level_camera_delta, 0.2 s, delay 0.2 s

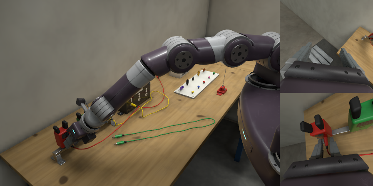R -255 546 617, -62 76 19, 58 28 77, 24. L 28 390 158, -85 53 1, 1 0 100, 94. Base. Camera 622, -1 49 87, 100 2 0

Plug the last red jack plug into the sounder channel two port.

R501497500500500500500 L500500500500500500500 B500500500
